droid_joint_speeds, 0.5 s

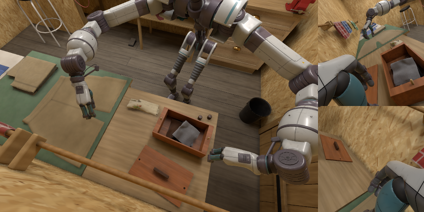R joints 98 45 -63 88 83 -52 -12, 877 -148 949, 14 15 -98, 66 73 21, 44, tips 21 26 153, 30 90 154, 6 91 154. L joints 104 76 -71 81 128 -73 -67, 709 520 988, 6 -16 -99, -39 90 -17, 44, tips 21 -26 153, 30 -90 155, 6 -90 154. Torso joints 396. Camera 974 356 1690, -40 -27 -88, -59 81 2

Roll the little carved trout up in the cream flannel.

[-0.01, 0.04, -0.05, 0.27, -0.30, -0.04, 0.47, 0.43, 0.000, -0.026, 0.000, 0.000, 0.026, 0.000, 0.000, 0.025, 0.000, 0.00, 0.00, 0.00, 0.00, 0.00, 0.00, 0.00, 0.63, 0.000, 0.000, 0.000, 0.000, 0.000, 0.000, 0.000, 0.000, 0.000, 0.000]
